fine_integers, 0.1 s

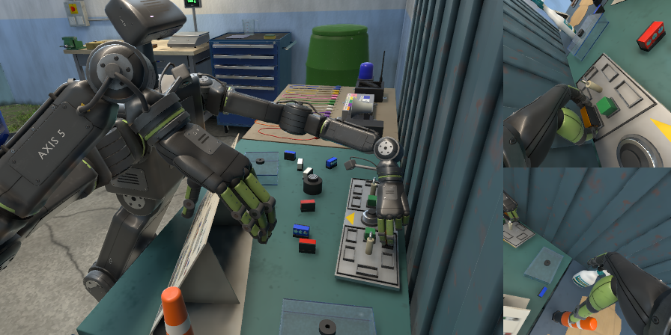R 381 -382 376, 0 0 -100, 100 0 0, 96, tips 15 -12 123, 21 106 124, 4 106 125, -13 107 122, -28 104 102. L 636 59 46, 19 -1 -98, 2 100 -1, 39, tips 15 -20 124, 24 -74 125, 6 -74 125, -10 -43 56, -22 -42 51. Base. Camera 548 -734 660, -29 83 -48, 95 31 -5
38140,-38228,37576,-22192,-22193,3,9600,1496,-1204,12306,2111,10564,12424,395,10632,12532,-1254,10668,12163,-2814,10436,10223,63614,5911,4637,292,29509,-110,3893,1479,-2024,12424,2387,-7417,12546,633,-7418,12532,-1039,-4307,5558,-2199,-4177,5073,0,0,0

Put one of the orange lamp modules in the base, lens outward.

38130,-38214,37585,-22186,-22188,6,9600,1492,-1200,12307,2112,10562,12425,393,10631,12533,-1256,10666,12164,-2815,10434,10224,63659,5854,4223,288,29501,-115,2428,1620,-4187,11928,2277,-6289,12344,554,-6284,12224,-1062,-4340,5537,-2158,-4173,5069,-3,-2,-1
